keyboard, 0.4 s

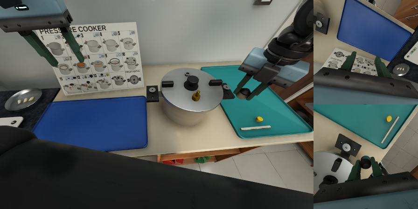R 283 251 234, 0 100 1, 73 1 -69, 29. L -241 152 266, 0 100 0, -96 0 -29, 56. Base. Camera 423, 0 80 60, 100 0 0

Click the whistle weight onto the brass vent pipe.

R> a101 r37 s9 q5 x29
